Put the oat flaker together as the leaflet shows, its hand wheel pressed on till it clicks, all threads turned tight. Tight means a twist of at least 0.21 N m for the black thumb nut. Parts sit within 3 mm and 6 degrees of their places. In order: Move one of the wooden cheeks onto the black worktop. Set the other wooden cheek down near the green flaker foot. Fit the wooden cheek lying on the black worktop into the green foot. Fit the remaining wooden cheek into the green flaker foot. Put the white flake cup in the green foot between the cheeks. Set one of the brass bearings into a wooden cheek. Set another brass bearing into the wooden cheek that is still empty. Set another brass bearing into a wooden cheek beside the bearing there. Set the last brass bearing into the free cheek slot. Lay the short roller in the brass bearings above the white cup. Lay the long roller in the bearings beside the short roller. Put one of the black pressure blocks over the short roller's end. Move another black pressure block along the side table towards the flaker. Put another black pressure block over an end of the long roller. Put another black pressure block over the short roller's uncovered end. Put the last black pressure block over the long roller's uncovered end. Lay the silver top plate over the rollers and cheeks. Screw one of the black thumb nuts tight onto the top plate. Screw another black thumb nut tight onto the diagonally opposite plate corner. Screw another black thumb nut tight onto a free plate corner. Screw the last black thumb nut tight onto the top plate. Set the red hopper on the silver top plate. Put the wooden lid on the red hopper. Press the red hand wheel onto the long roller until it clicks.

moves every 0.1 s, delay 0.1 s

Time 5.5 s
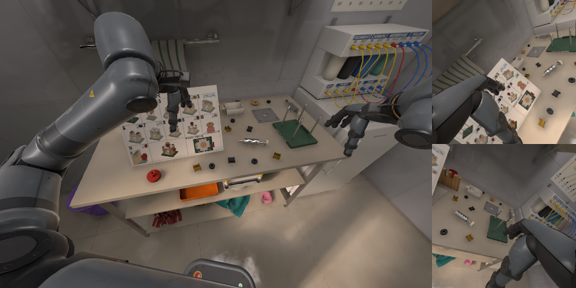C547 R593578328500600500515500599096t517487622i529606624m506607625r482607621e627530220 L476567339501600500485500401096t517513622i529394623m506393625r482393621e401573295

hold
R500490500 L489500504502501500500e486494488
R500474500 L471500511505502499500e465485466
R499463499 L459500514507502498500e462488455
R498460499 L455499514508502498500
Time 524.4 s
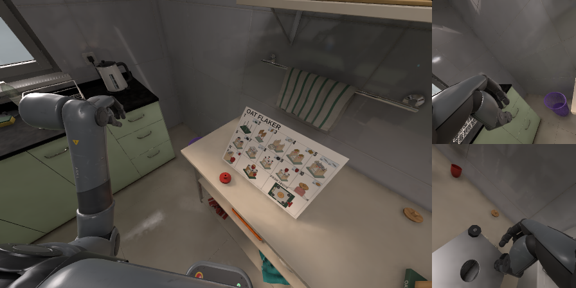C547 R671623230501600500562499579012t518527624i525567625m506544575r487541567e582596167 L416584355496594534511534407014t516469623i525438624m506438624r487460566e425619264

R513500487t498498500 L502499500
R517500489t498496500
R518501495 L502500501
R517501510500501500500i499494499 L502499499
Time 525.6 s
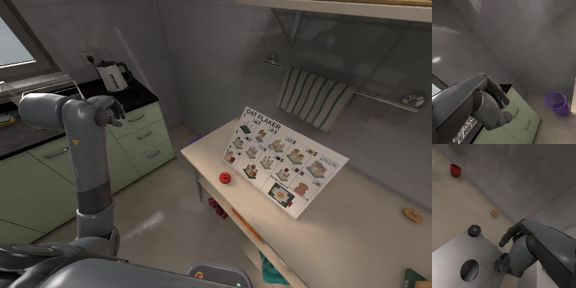C547 R671624231501600501562499578012t518527623i525567625m506544575r487541567e581596167 L416584355496594534511534407014t516469623i525438624m506438624r487460566e426619264

R513500487t499498500 L501499499
R517500488 L502500501
R516501494 L503500501
R514501510i499494499
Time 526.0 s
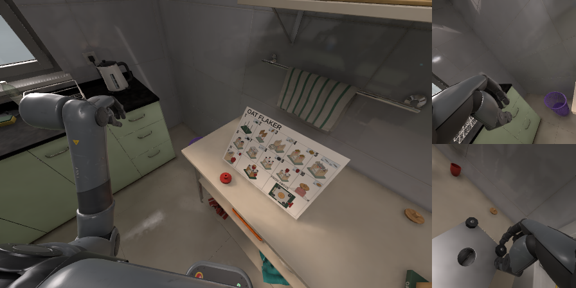C547 R676623226501600501562499579015t518526623i526572625m506544575r487541567e585595167 L416584355496594534511534407014t516469623i525438624m506438624r487460566e426619264

R508500519t499499500i499495499 L500499499
R497499516i500499500
R489499512 L499501501
R486500512t503505500
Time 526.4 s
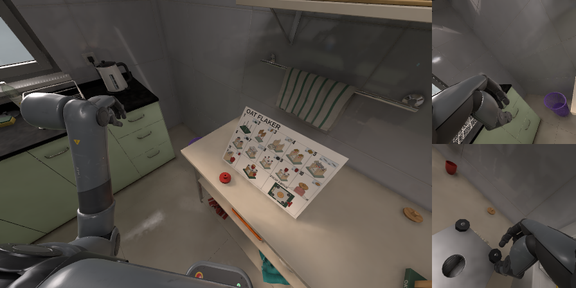C547 R678624232501600501562499578019t513520624i525567625m506544575r487541567e587595170 L417584355496594534511534407014t516469623i525438624m506438624r487460566e425619265

R486500506t505508500i500501500 L498500500
R486500493t506510499 L498501500
R491500484t505509499
R502500486t501502499
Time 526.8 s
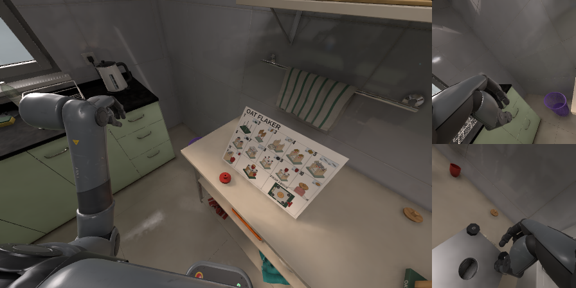C547 R672624230501600501562499578013t517526623i525568625m506544575r487541567e582596167 L416584355496594534511534407014t516469623i525438624m506438624r487460566e425619264

R510500490t499498500 L501499500
R513500490
R514500496i500497500
R514500509i499495500 L502499500
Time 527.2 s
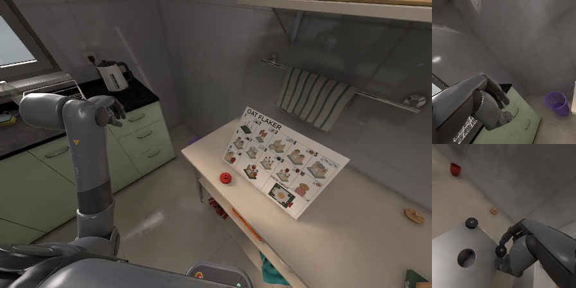C547 R676623227501600501562499578015t517526623i526571625m506544575r487541567e585595167 L416584355496594534511534407014t516469623i525438624m506438624r487460566e426619265

R509500517
R498500514i500499500 L500500500
R490500512 L499501500
R487500511t503507500i500501500
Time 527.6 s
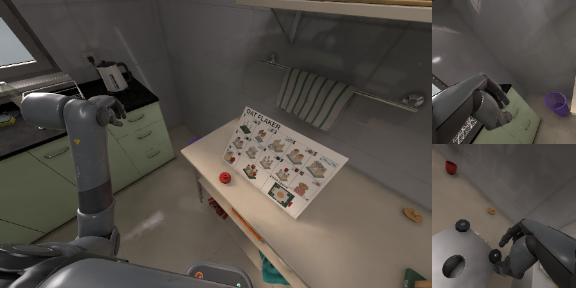C547 R678624232501600501562499578019t514519624i525567625m506544575r487541567e587595170 L417584355496594534511534407014t516469623i525438624m506438624r487460566e425619265

R486500506t504509500 L498501501
R486500492t505511500
R491500484t504509499
R502500486t501503500 L500499499
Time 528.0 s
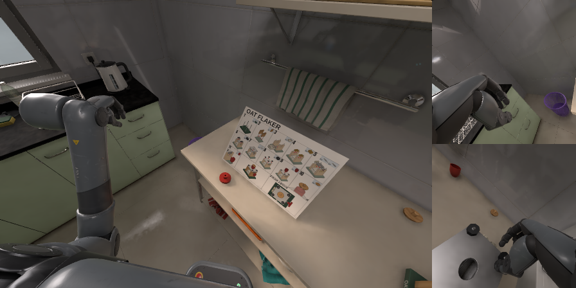C547 R672623230501600501562499578013t517527624i525568625m506544575r487541567e582595167 L416584355496594534511534407014t516469623i525438624m506438624r487460566e425619264

R510500490t499498500 L501499499
R513500490
R514501496t499497500i500497499
R514501509i500495499 L501499500
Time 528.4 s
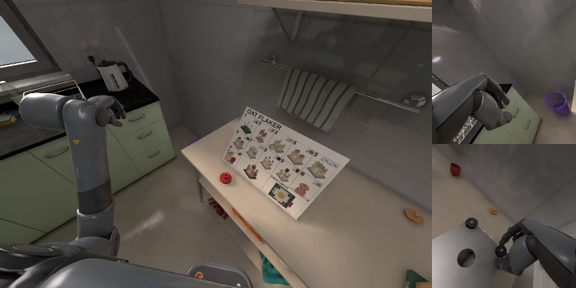C547 R676623227501600501562499578015t517526624i526571626m506544575r487541567e585594167 L416584355496594534511534407014t516469623i525438624m506438624r487460566e426619265

R509500517i500495499
R498499514i500499500
R489499511t501504499i500501500 L499501500
R486500511t503507499 L499501500
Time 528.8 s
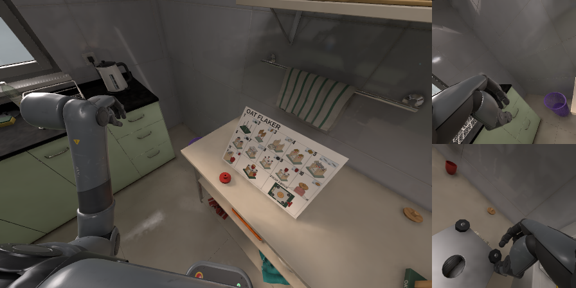C547 R678624232501600501562499578019t513519624i525566625m506544575r487541567e587595170 L416584355496594534511534407014t516469623i525438624m506438624r487460566e425619265

R486500507t505509499 L498501500
R485500494t508510499
R490499485t506510499
R501499486t502503500
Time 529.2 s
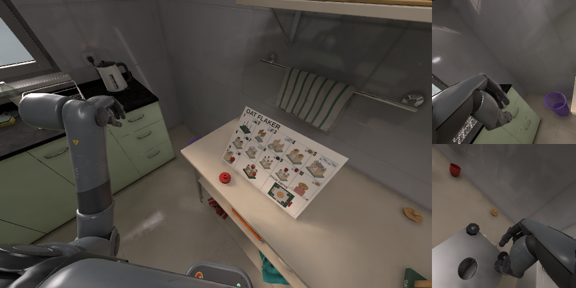C547 R672624230501600501562499578013t518527623i525568625m506544575r487541567e582595167 L416584355496594534511534407014t516469623i525438624m506438624r487460566e425619264

R510500490t499498500 L502499500
R514501490
R511501491i500497500
R506500492t499498500i500495499
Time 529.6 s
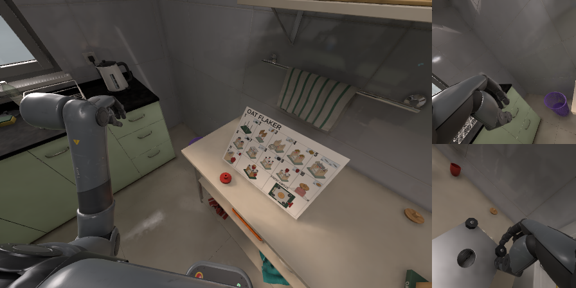C547 R676624227501600501562499579015t518526623i526572625m506544575r487541567e584594167 L416584355496594534511534407014t516469623i525438624m506438624r487460566e425619265

Ri499494499 L500499499
hold
Ri499493499
R502500505i499492499 L499500499
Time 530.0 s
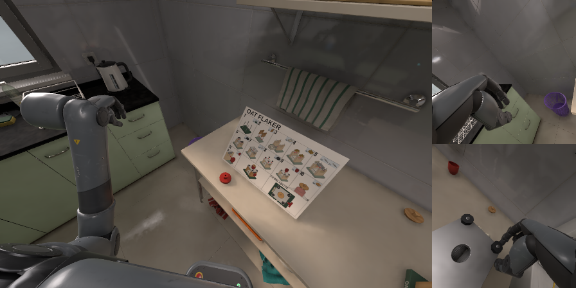C547 R677624226501600501562499578016t517525623i526572626m506544575r487541567e584594167 L417584355496594534511534407014t516469623i525438624m506438624r487460566e425619265

R507500516i499491498
R507499520
R498499514i500500499
R490500510t501505500i501504501
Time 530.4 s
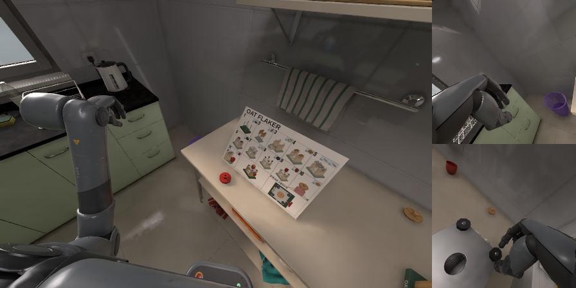C547 R679623231501600501562499578018t515519624i525563624m506544575r487541567e588595170 L416584355496594534511534407014t516469623i525438624m506438624r487460566e426619265

R487500511t503508500 L498501500
R486499507t505509500
R484500494t507511499
R490500485t506511499
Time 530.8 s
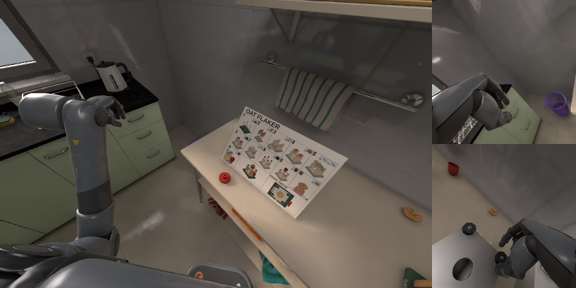C547 R673623233501600501562499578016t515522624i525567625m506544575r487541567e584595168 L416584355496594534511534407014t516469623i525438624m506438624r487460566e425619265

R502499486t502503499
R511500489t499498500 L502499500
R514501490t498496501
R514501495
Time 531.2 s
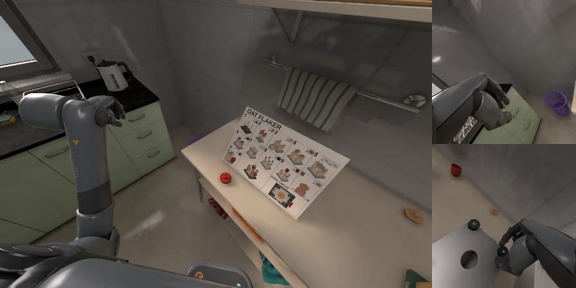C547 R675623228501600501562499579013t518528623i526570625m506544575r487541567e584594167 L416584355496594534511534407014t516469623i525438624m506438624r487460566e426619265

R514500508t499498500 L501499500
R508499517i500497500
R498500514i500499500 L500500500
R489500512 L499501500
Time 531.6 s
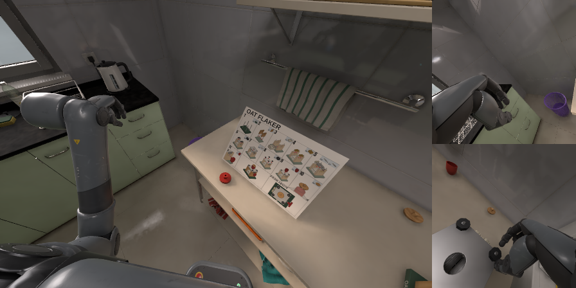C547 R679623231501600501562499578019t515520624i525567625m506544575r487541567e588595170 L417584356496594534511534407014t516469623i525438624m506438624r487460566e425619266

R486500512t503507500i500501500
R486499506t506508500i500501500 L498501500
R485499493t508510499 L498501501
R490500485t506510499
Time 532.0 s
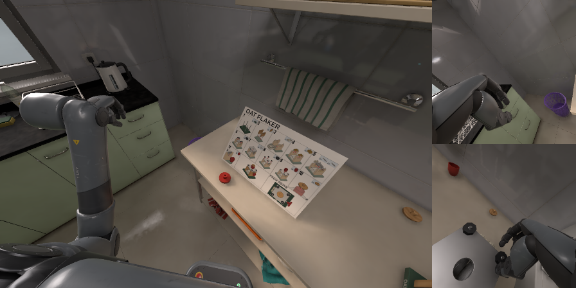C547 R673623233501600501562499579017t516522624i525568625m506544575r487541567e583595168 L416584355496594534511534407014t516469623i525438624m506438624r487460566e425619265

R501500486t501503500
R510500489t499498500 L502499499
R514500490t498497500 L502499500
R514501496i500497499
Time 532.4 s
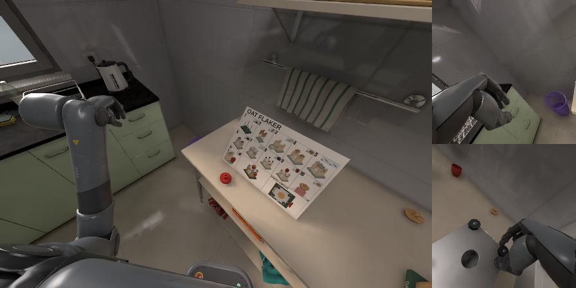C547 R675623227501600501562499579015t518526623i526572626m506544575r487541567e584594167 L416584355496594534511534407014t516469623i525438624m506438624r487460566e426619265

R514501509i500495499 L501500500
R509500517i500496499
R498499514i500499500
R490499511 L499500501
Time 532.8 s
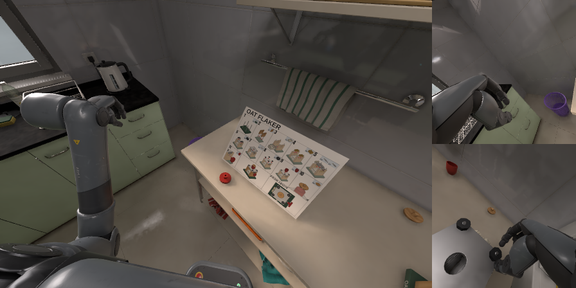C547 R679624231501600501562499578019t516520624i525567624m506544575r487541567e588594170 L417584355496594534511534407014t516469623i525438624m506438624r487460566e426619265

R487500511t503507500
R486500507t505508500 L498501500
R484500494t507510499
R490499485t506510499 L498501501
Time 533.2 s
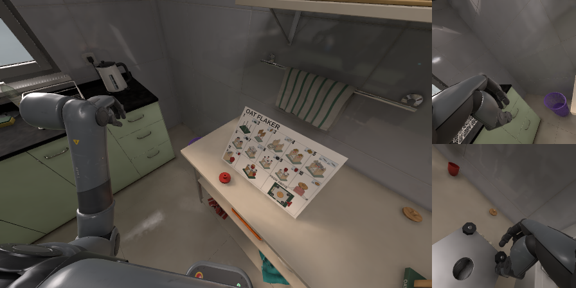C547 R673624233501600501562499579017t515522624i525567625m506544575r487541567e583595168 L416584355496594534511534407014t516469623i525438624m506438624r487460566e425619265

R502499486t502503499
R511500489t499498500 L502499500
R514501490 L503499500
R511501490t498497501 L503499500
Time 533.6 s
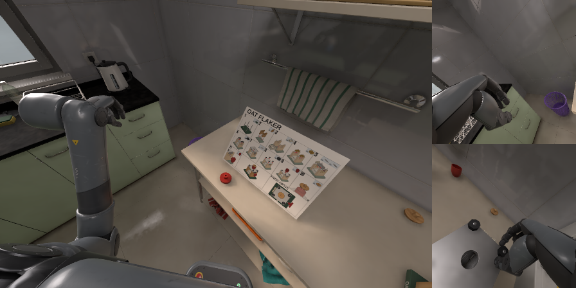C547 R675623228501600501562498579013t518527623i526571625m506544575r487541567e584594167 L416584355496594534511534407014t516469623i525438624m506438624r487460566e426619265

R506500492
R501500495i499495499
Ri500494499
R499500499i499493499
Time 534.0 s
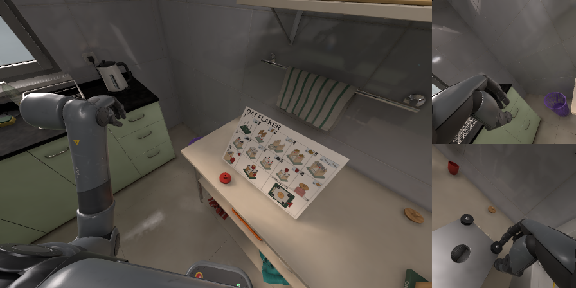C547 R677623226501600501562498578016t517525624i526572625m506544575r487541567e584594167 L417584355496594534511534407014t516469623i525438624m506438624r487460566e425619265

R501500501t500497499i500496499
R504501505t500497500 L499500499
R503501507500497500500t500497500
R499500508500492500500i500499500
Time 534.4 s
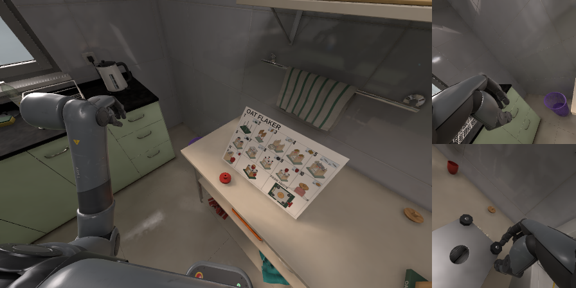C547 R678624227501600501562499579017t517522624i525569625m506544575r487541567e586594168 L416584355496594534511534407014t516469623i525438624m506438624r487460566e425619265

R495500507500488500500i500502500
R493500507500486500500
R494500505500488500500i500502500 L499500499
hold
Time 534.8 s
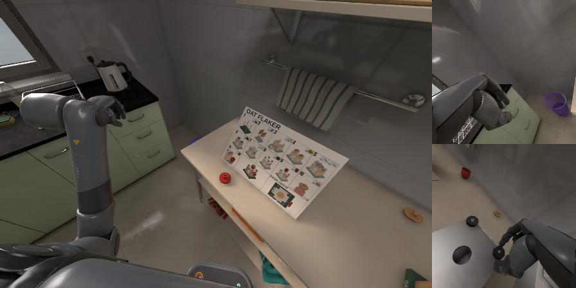C547 R676624230501600501547499588019t517522624i526570625m506544575r487541567e588593168 L416584355496594534511534407014t516469623i525438624m506438624r487460566e425619265

hold
L501500501
hold
hold
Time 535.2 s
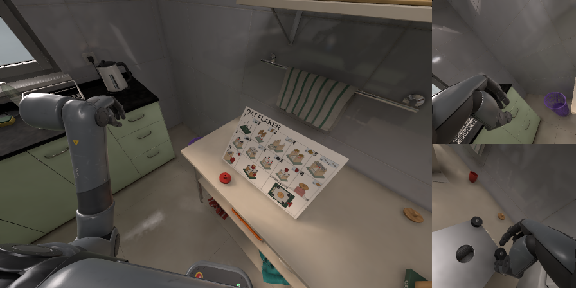C547 R675624230501600501544499590019t517522624i526570625m506544575r487541567e588593168 L416584355496594534511534407014t516469623i525438624m506438624r487460566e425619265

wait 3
R500500501t500506500i500496501
hold
Rt500503500i499495500
Rt500500499i499493499
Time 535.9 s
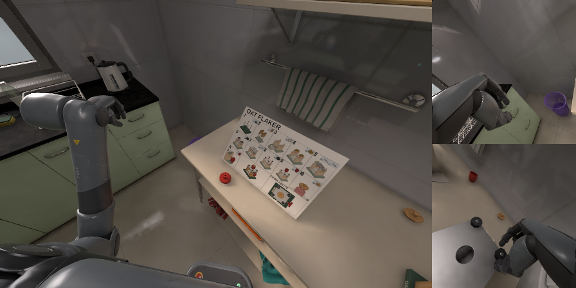C547 R675624230501600501545499590015t516524624i525567626m506544575r487541567e589593168 L416584355496594534511534407014t516469623i525438624m506438624r487460566e426619265

Ri499493499 L500500500
hold
Rt501507499i500496499
Rt503524494i499482492m500500498r500500498
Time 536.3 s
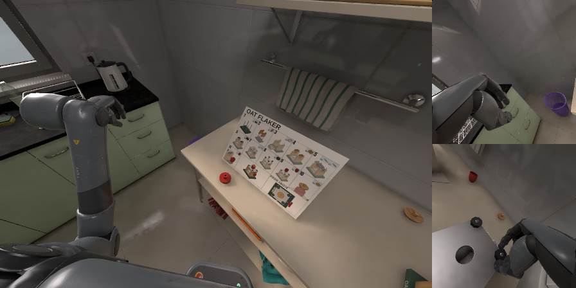C547 R675624231501600501545499590013t516523623i525561625m506544575r487541567e588593168 L416584355496594534511534407014t516469623i525438624m506438624r487460566e425619265

Rt504538486i497469483m500500497r500500497
Rt506543481i497464478m500500497
R501499500i497463478m500500497r500500497
Rt508542481i497463477m500500497r500500497
